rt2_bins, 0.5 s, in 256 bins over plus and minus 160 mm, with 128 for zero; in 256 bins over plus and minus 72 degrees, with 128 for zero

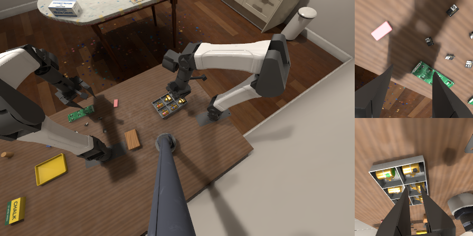R 202 -161 73, -8 30 -95, -97 -25 0, 24. L 321 298 92, -3 -2 -100, -53 85 0, 75. Camera -108 -20 619, 34 -13 -93, -35 -94 0

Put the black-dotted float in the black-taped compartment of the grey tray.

0 139 77 149 130 129 128 173 128 128 128 128 128 128 0
